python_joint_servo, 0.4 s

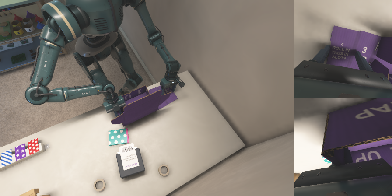R joints 40 57 -78 120 21 -75 91, 408 -258 25, 46 -16 -87, 33 94 0, 9. L joints 32 6 -33 81 25 -94 15, 508 71 24, 13 -15 -98, -32 -94 10, 80. Torso joints 390. Base. Camera 736 -440 915, -29 38 -88, 74 67 4
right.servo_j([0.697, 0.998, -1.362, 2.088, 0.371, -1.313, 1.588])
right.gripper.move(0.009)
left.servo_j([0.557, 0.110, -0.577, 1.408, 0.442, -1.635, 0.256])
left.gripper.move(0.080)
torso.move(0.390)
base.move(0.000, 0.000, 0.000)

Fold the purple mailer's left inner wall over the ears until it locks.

right.servo_j([0.676, 0.990, -1.378, 2.077, 0.311, -1.299, 1.611])
right.gripper.move(0.007)
left.servo_j([0.589, 0.066, -0.580, 1.487, 0.454, -1.740, 0.313])
left.gripper.move(0.078)
base.move(0.000, 0.000, 0.001)
